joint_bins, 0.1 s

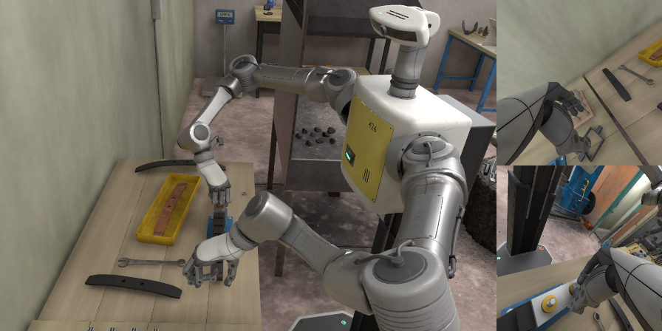R joints 62 67 -85 99 -57 56 90, 473 -200 150, 0 0 -100, -43 90 0, 1, tips 18 38 122, 19 64 123, 7 47 75, -11 44 66. L joints 73 72 -95 139 30 -63 92, 542 195 233, 0 0 -100, -98 18 0, 50, tips 13 -17 134, 26 -84 135, 7 -84 135, -11 -44 72. Torso joints 814. Base. Camera 624 850 939, -19 -83 -52, -98 19 5

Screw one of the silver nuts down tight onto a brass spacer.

127 133 126 134 124 113 147 0 128 128 128 128 128 128 128 128 127 128 128 127 128 128 128 128 128 128 128 124 128 128 128 128 128 128 128 128 128 128 128 128 128 128 128 128
